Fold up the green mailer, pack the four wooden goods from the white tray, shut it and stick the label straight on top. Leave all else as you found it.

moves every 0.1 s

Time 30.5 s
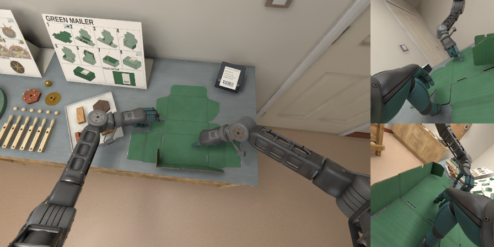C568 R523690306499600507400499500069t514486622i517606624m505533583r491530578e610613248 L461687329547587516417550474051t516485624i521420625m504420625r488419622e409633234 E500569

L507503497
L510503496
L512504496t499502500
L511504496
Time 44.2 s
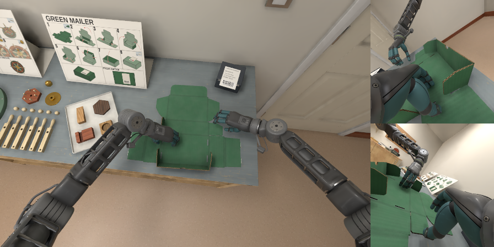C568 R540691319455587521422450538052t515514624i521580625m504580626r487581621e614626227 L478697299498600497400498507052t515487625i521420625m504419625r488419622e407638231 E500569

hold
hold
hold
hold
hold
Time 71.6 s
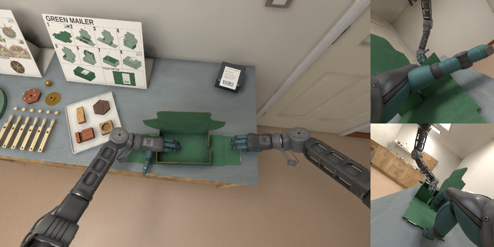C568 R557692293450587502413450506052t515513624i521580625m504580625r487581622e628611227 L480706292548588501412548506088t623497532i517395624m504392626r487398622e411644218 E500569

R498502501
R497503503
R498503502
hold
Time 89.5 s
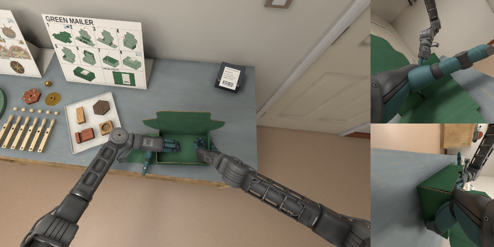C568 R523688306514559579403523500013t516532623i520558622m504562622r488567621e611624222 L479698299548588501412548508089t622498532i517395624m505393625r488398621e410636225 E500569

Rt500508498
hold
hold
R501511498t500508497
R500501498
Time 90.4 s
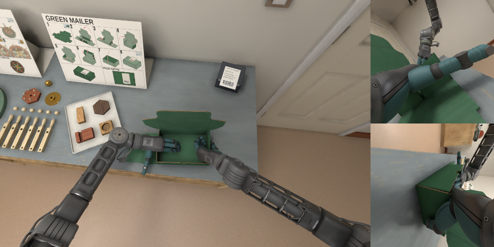C568 R524693300514556581403523501011t518534622i520559622m504562622r488567621e611633214 L480705292548588501412547506089t622498532i517394624m505393625r488398621e411644218 E500569

R499500498
Rt497506498i500498499
hold
Rt496505498
Ri500497499
hold
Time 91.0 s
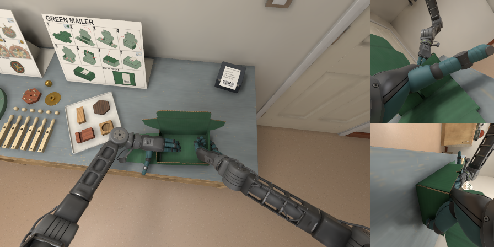C568 R524693300514555582403523502011t517534622i520559622m504562622r488567621e611633212 L480706292548588501412547506089t622498532i517394624m505393625r488398621e411644218 E500569

Rt496496500i500504501m500506501r500505500
Rt496491501i500512502m500510502r500507501
R500500498t496488502i500516504m500510503
Rt498489502i500516503m500507502
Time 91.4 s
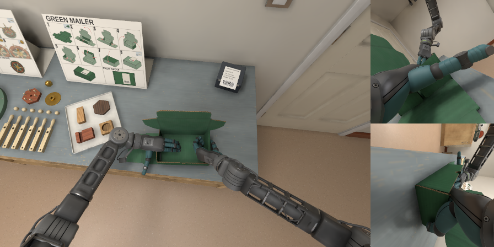C568 R523693300514555583403522501029t513526623i521569624m504571624r488573622e611633212 L480706292548588501412547506089t622498532i517394624m505393625r488398621e411644218 E500569

Rt499491502i501512502
Rt502496501i501504501m500502501
Rt503499500i500498500
Ri500495500
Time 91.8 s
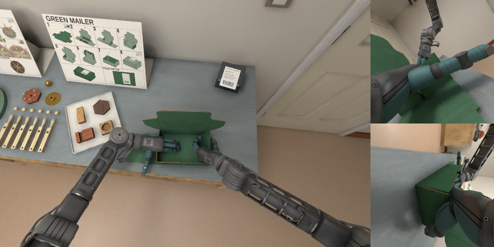C568 R523693300514554583403522502043t514518625i521579626m504574625r488574622e611633212 L480706292548588501412547507089t622498532i517394624m505393625r488398621e411644218 E500569

Ri500495499r500501500
Ri500496499
Ri500496499
hold
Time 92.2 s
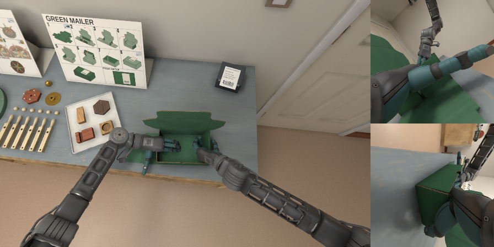C568 R523693300514554583403522502040t515519624i521574625m504575625r488575622e611633212 L480706292548588501412547507089t622498532i517394624m505393625r488398621e411644218 E500569

hold
hold
R501498499497501504500t500505500i500500501m500495500r500495500
R502495500494501507500i500501500
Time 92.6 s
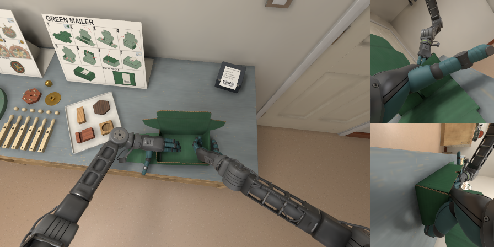C568 R523693300513556582402520502039t515520624i521574625m504574626r488574622e611633212 L480706292548588501412547507089t622498532i517394624m505392625r488398621e411644218 E500569

R503495500493501508500m500495500r500495500
R503499499493501507500t500504500m500495500r500495500
R501502498496501505500t500504500m500495500r500495500
Rt500504500i500500501m500495500r500495500
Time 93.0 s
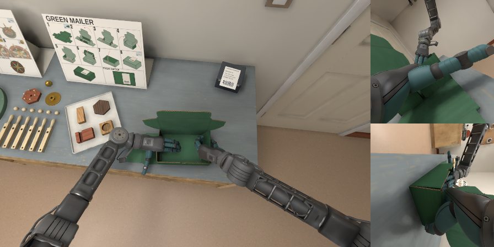C568 R524692300508564577401511502031t515525624i521575625m504567626r488567622e614630215 L480706292548588501412547507089t622498532i517394624m505393625r488398621e411644218 E500569

R501502498t500504500i500501500m500500499r500495500
R503501499t500504500r500495500
Rt500504500r500495500
Rt500504500r500495500
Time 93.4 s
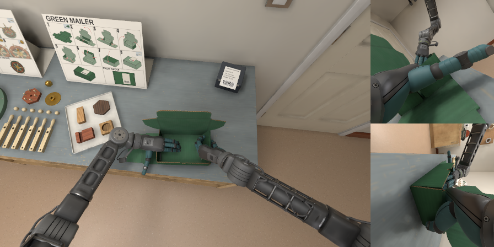C568 R524692300508564577401511502027t515530624i521576625m504568625r488561622e614630214 L480706292548588501412547507089t622498532i517394624m505392625r488398621e411644218 E500569

Rt500504500m500500501r500495500
R501500498t500504500m500500501r500499500
R500500498500500499500t500504500
R500500498501500498500t500506498i500497500m500498499r500508499
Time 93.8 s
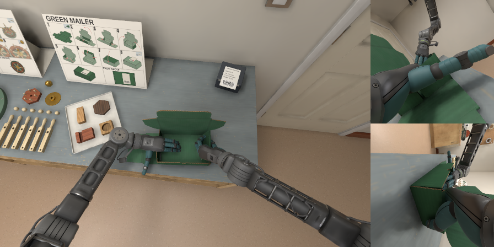C568 R524692300509564577401511502024t515534625i521576625m504569626r488560622e614630214 L480706292548588501412547507089t622498532i517394624m505393625r488398621e411644218 E500569

Rt502518493i500489498m500493497r500507499
Rt503529486i499482496m500490496
Rt502524489i499487497m500492497
Rt502524489r500496499
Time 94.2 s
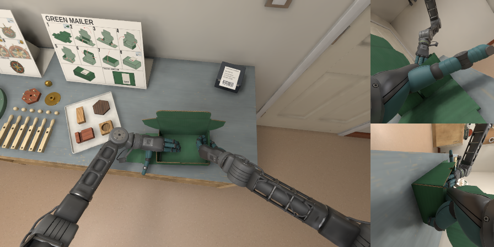C568 R525684307511562577401513503006t516542622i520563623m504561623r488567621e613623220 L479698299548588500412548507089t622498532i517395624m505393625r488398621e410636226 E500569

R495499496500499501500t503524488i500497499m500496499
Rt503523489
R495500497504499500500t502520491i500497500m500495499r500498500
R495502497507499499500t501515494i500499500m500496499
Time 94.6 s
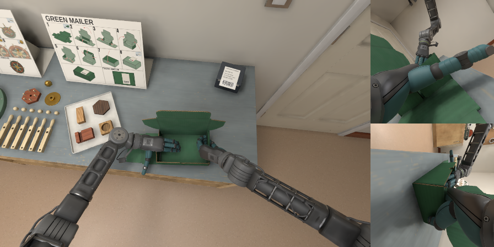C568 R525684307511561579401514503005t516543622i520563623m504561623r488563621e613623219 L479698299548588500412548507089t622498532i517395624m505393625r488398621e410636225 E500569

R495504496506498499500t500510496i500502501m500499500
R496507497504499498500t500506498i501505502m500501501
R497511497t499503499i501507502m500502501r500501500
R497516497t499502500i500504501m500502501
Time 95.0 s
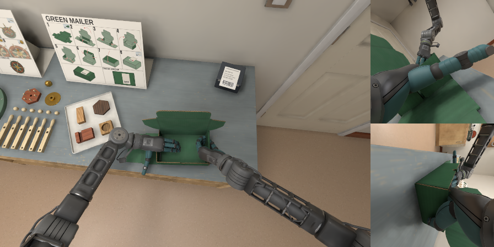C568 R524685307511556582401516503012t515538623i521567625m504562624r488562621e611625216 L479698299548588500412548507089t622498532i517395624m505393625r488398621e410636226 E500569

R500518497t501503499i500503500r500501501
R501518497t502504499i500502500m500501500r500501501
Rt502505499i500502500
Rt502508498i500501500
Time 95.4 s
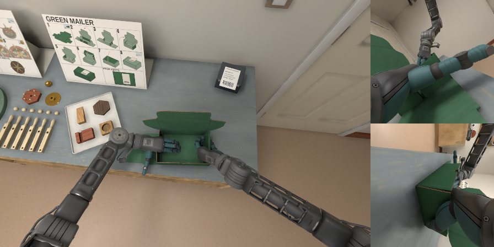C568 R523687307511559580401515503020t513532625i521571625m504564625r488563622e611625218 L479698299548588501412547508089t622498532i517394624m505393625r488398621e410636225 E500569

R504515498t502512497i500498500m500499500
Rt503515496i500496500m500498500r500499500
R503513498t503516495i500495499m500497499
R503506498i500497499
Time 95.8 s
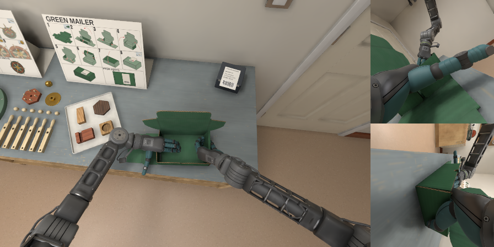C568 R524687307512560579401516503017t513534625i521568625m504563625r488563622e611625219 L479698299548588501412547508089t622498532i517394624m505393625r488398621e410636225 E500569

R502499498t503512497i500499500m500499500
R502494499504499503500t502509497i500501500r500501500
R501491499501499505500t501507498
R500493499500499504500t499504499i500502500m501500500
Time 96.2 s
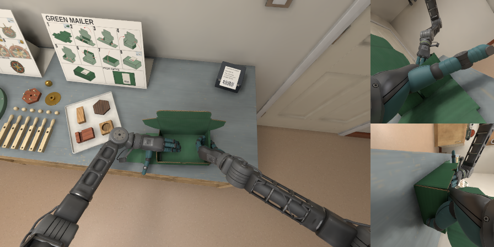C568 R525692300510560579401514502014t516537624i521569625m504563625r488563622e613631213 L480705292548588501412547507089t622498532i517394624m505393625r488398621e411644218 E500569

R499497498t498502499i500502500
R499499498m500499499
Rt497505499
Rt498505499
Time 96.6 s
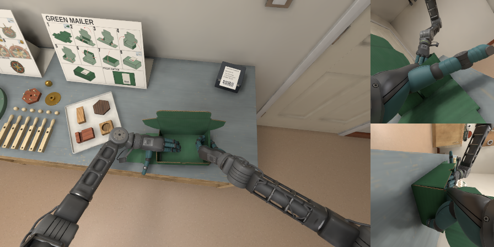C568 R524692300509560579401512501017t515535624i521570625m504564625r488563622e614631213 L480706292548588501412547506089t622498532i517394624m505393625r488398621e411644218 E500569

hold
Rt498499500i500493501
Rt497498499i501489498
Rt497497499i501486496
Ri500486496
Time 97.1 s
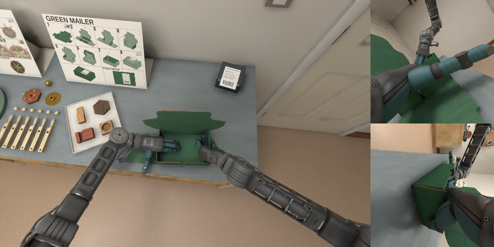C568 R524691300508560580401512501015t513532624i522562624m504563624r488563622e614631213 L480706292548588501412547506089t622498532i517394624m505392625r488398621e411644218 E500569

Rt499501499i500486495
Rt500503499i499486494
Rt501506500i498487494
Rt502508500i497487494
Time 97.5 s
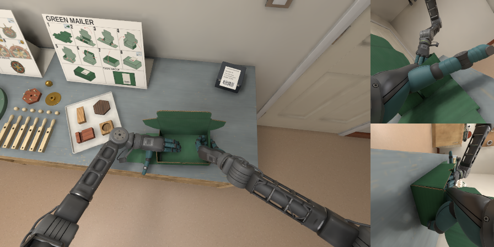C568 R524691300508560580401512501011t513532624i522554621m504563624r488563622e614631213 L480706292547588501412547507090t622498532i517394624m505392625r488398621e411644218 E500569

Rt502511500i498488494
Rt503512499
Rt504512498
Rt504513496
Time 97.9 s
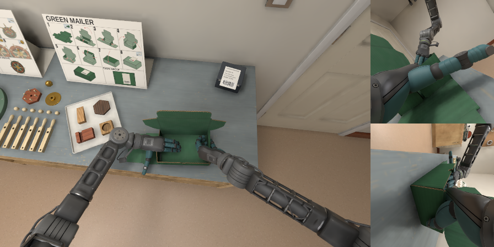C568 R524691300508560580401512502009t514534626i522554622m504563624r488563622e614631213 L480706292547588501412547507090t622498532i517394624m505392625r488398621e411644218 E500569

Rt502506497
R502502498500500499500
R502504498502500498500
R502506498505499496500
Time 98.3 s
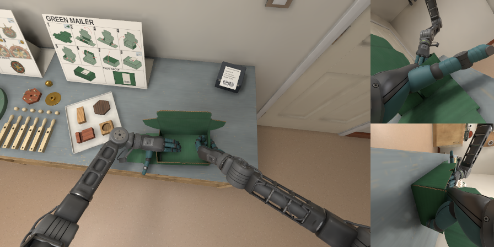C568 R523684307510558581401513503010t514533625i522553621m504563624r488563622e612624218 L479698299547588500412547507090t622498532i517394624m505392625r488398621e410636226 E500569

R503509497
R504512497
R504515498
R505517497
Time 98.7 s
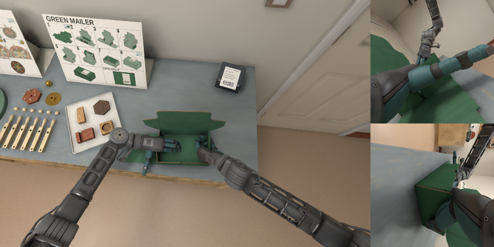C568 R523686307510556582401514502011t514531625i522551619m504563624r488563622e610626216 L479698299547588500412547507090t622498532i517394624m505392625r488398621e410636226 E500569

R506518497
R506519497t502506499
R506519497t503510498
Rt504513497
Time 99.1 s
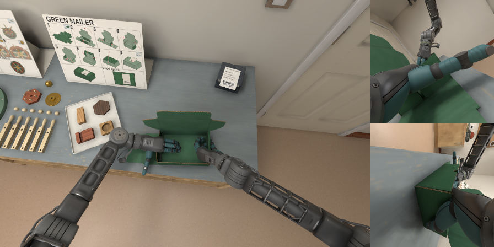C568 R523687307510559580401514501012t513530625i522550619m504563624r488563622e611625218 L479698299548588501412547508089t622498532i517394624m505392625r488398621e410636225 E500569

Rt505517495
Rt506521494
Rt507524492
R506518498506500497500
R506519498506500496500
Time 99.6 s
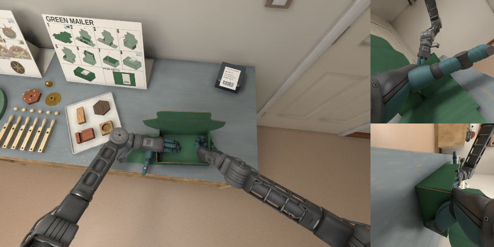C568 R523687307510559580401515502010t514531625i522551620m504563624r488563622e611625219 L479698299548588501412547508089t622498532i517394624m505393625r488398621e410636225 E500569

R505521498505500495500
R505522498505500495500
Rt502503500
R505522498t503505499
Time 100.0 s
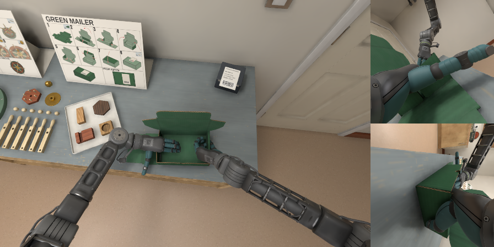C568 R523687307512560579402519500011t514531625i522551620m504563624r488563622e611625220 L479698299548588501412548508089t622498532i517394624m505393625r488398621e410636225 E500569

Rt503507499
Rt504512498
Rt504515496
Rt504518495
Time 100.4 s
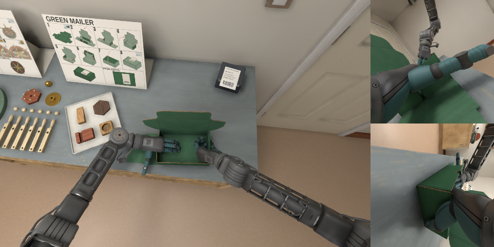C568 R523687307512560579402520499011t516531625i522551620m504563624r488563622e611624222 L479698299548588501412547508089t622498532i517394624m505393625r488398621e410636225 E500569

Rt501502498i501508503
Rt500493498i501514505
Rt500485498i501514505
Rt499481499
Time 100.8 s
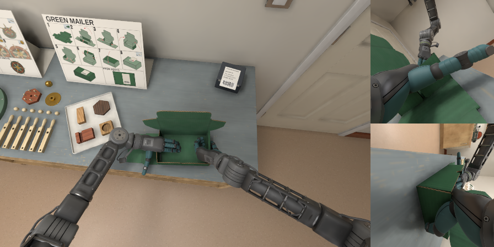C568 R523688306513560579402522500025t516522623i522561624m504563624r488563622e611624222 L479698299548588501412547508089t622498532i517394624m505392625r488398621e410636225 E500569

Rt498481500i500502501
R505520499508501501500i501500500
Rt499494500i502499499
Ri502497498
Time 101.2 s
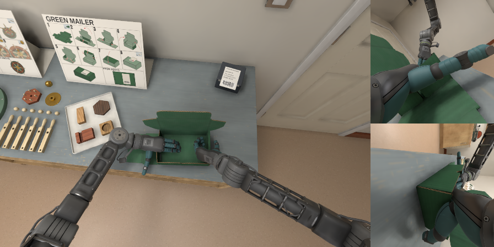C568 R523688307514560579402521500039t514507623i523559623m504563624r488563622e610625221 L479698299548588501412547508089t622498532i517394624m505393625r488398621e410636225 E500569

Ri502496498
Ri500497499
Ri499501501
hold
Ri499502501
hold
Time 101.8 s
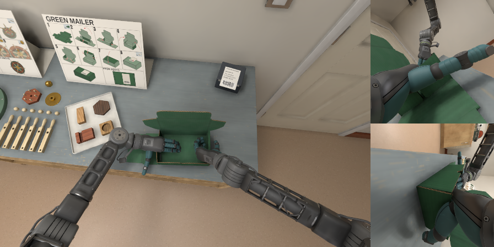C568 R523688306514560579403522501039t514507623i523558622m504563624r488563622e610625221 L479698299548588501412547508089t622498532i517394624m505392625r488398621e410636225 E500569

R505521498
R505522498
hold
R505521498
R505513498507501504500
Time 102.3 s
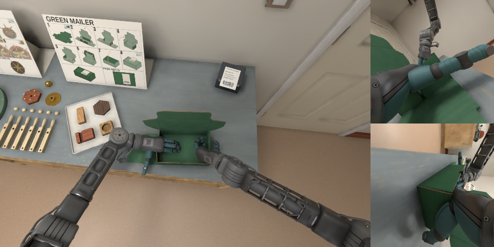C568 R523688306515560579403523500039t514507623i523558623m504563624r488563622e610625222 L479698299548588501412547508090t622498532i517394624m505392625r488398621e410636225 E500569

R505503498507501507500
R505494499506501510500t500499500
R505486501506500510500t500497500
R503488501t500497500i499500501
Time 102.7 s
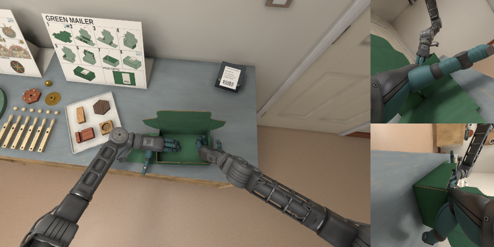C568 R524691300509560579401512502041t514505623i523560623m504563624r488563622e613631213 L480705292547588501412547506089t622498532i517394624m505393625r488398621e411644218 E500569

R500495499503499503500i499498501
Rt500499500i498494500
R501501499i499493500
Ri499493499
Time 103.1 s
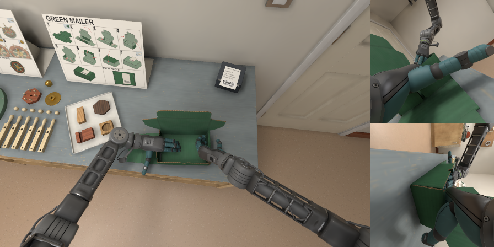C568 R524691300508559580401511502042t514503623i521557625m504563624r488563622e614631212 L480706292547588501412547506090t622498532i517394624m505392625r488398621e411644218 E500569

R501500498i500494498 L501501498500500500500
Ri501500499
Ri503506500 Li506502501m499500500
Ri502507500 Li507501501m499497500
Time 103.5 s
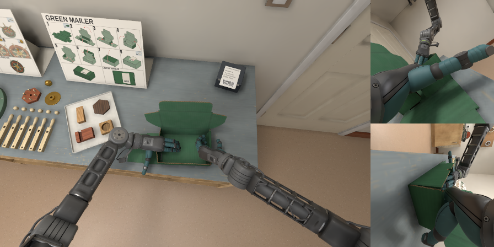C568 R524690300508559581401511502043t514503623i523559624m504563624r488563622e614631212 L480705292547588501412547507087t622498532i520396625m505395626r488398621e410644218 E500569

R500502500499500500500i502507500 Li508501501m498495499
Ri500503499 Li507501500m499498499
Ri498498499 Li503502501
Ri497492498 Li498502500m501502500
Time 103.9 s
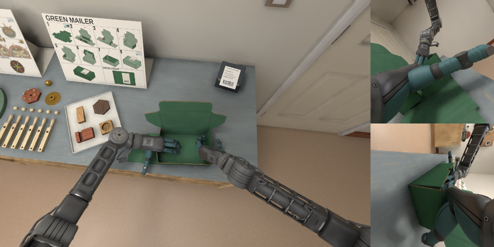C568 R524691300508559580401511502045t514503623i523563624m504563624r488563622e614631212 L480705292547588502412547507089t622498532i527396625m503392625r488398621e410644218 E500569

Ri496492499 Li492502501
Ri498493500 L500508498498500500500i492505501
R501502501i499493500 L499518495496500500500i492506502
Ri501493500 L499524494495500501500i493507501
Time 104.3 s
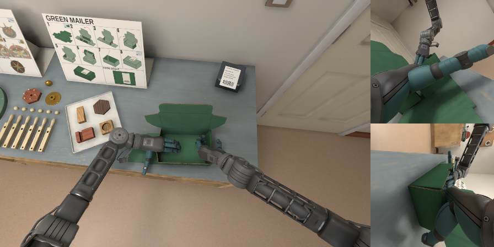C568 R524691300507559580401510502041t514503623i520556624m504563624r488563622e614631212 L480706292548588501413548506089t622498532i518396624m504393625r488398621e411644218 E500569

Ri502494499 L499524494i496507502
Ri502498498 Li500507502m500502501
R502501500i504506500 Li504507503m500503502
Li508508503m500505502r499500500
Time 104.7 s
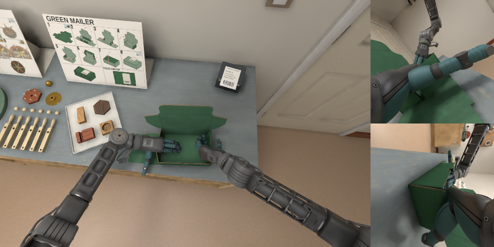C568 R524691301508559580401510502042t514503623i524557623m504563624r488563622e614631212 L479706292547588502412547507090t622498532i518394624m504391625r488398621e411644217 E500569

Rt500512501i499499501 Lm500507502r499501501
Rt502526501i497498501 Li507508503m499509502
Rt502524501i496487494
Rt502518500i497486494
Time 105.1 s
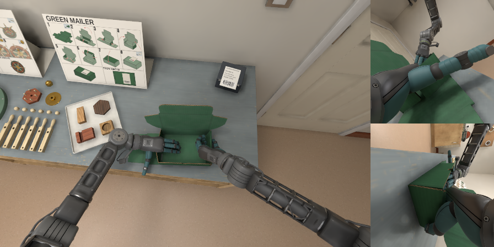C568 R524691301508559580401510502017t515526625i521553623m504563624r488563622e614631212 L479706292548588502412548506089t622498532i523395624m505392626r487399622e411644217 E500569

Ri498486494
Rt500505500i499487493
Rt501508499i500487492
Rt501511498
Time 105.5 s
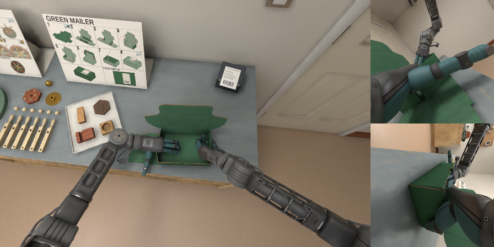C568 R524691301508559580401510502012t516528625i519547620m504563624r488563622e614631212 L479706292548588502412548506089t622498532i523395624m505392626r487399622e411644217 E500569

Rt501514497
Rt501517496
Rt502519495
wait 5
R501499500
hold
hold
R503502498502500498500 L501522492
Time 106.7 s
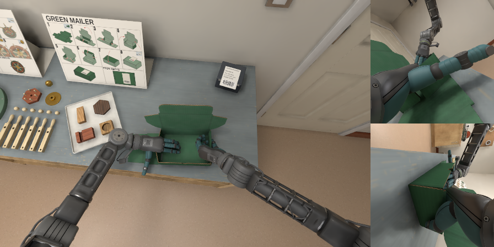C568 R524691301508559580401511502011t516530625i518549620m504563624r488563622e614631212 L479706292548588502413548506089t622498532i523395624m505393626r487399622e411644217 E500569

R504504497504500496500 L501521491
R504506497503500496500 L501520490
R504508497501500497500 L501520490
R505511497 L501519490
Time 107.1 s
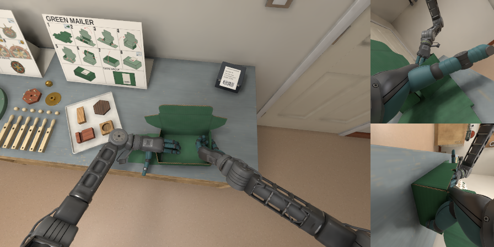C568 R524684307511555583401514503010t515531625i518549620m504563624r488563622e611625215 L479698299548588501413548506089t622498532i524395625m504393626r487399622e410636224 E500569

R505515497499500498500
R505518497t500501499
R505519497499500497500t501501499
R505521497t502503498
